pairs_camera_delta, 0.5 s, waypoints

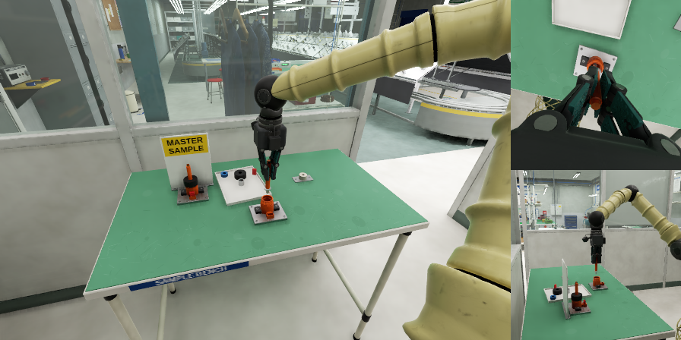R 39 4 708, 0 86 52, 97 -12 21, 7. Camera 531, 0 -86 -52

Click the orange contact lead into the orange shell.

position x=-1 y=+26 z=+11 rotation rx=+0.1 ry=+0.0 rz=+0.0 grip=-7
